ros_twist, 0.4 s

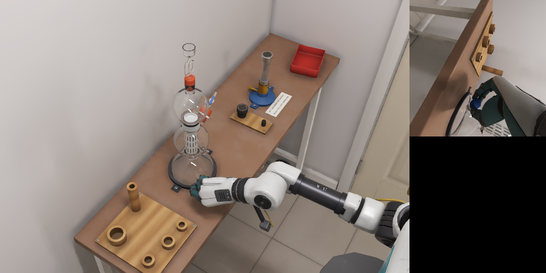R 526 -270 832, 68 -54 -50, 59 81 -7, 15, tips 15 32 123, 23 62 126, 6 61 125, -10 43 56, -22 41 51. Base. Camera 136 396 1872, 34 -58 -74, -86 -50 0

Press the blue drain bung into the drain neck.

twist: {linear: {x: 0.006, y: -0.008, z: -0.001}, angular: {x: 0.00, y: 0.00, z: 0.00}}
gripper: {position: 0.000}
thumb: {thumb_x: 0.008, thumb_y: 0.030, thumb_z: -0.022}
index: {index_x: -0.001, index_y: -0.012, index_z: -0.009}
middle: {middle_x: 0.000, middle_y: -0.013, middle_z: -0.010}
ring: {ring_x: 0.000, ring_y: 0.000, ring_z: 0.000}
little: {little_x: 0.000, little_y: 0.000, little_z: 0.000}
cmd_vel: {linear: {x: 0.000, y: 0.000}, angular: {z: 0.000}}
